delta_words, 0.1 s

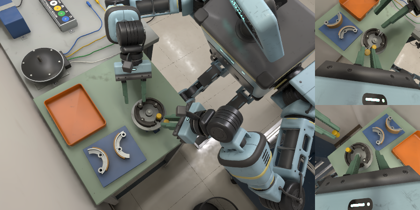R -4 690 337, 11 76 -64, -99 0 -17, 46. L 100 681 256, -58 76 29, 44 0 90, 17. Base. Camera 830, 9 90 42, 99 -10 0

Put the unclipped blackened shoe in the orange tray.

R up 2 near 14 tipaway 0 L up 1 away 1 tipaway 0 close 17 B500500500
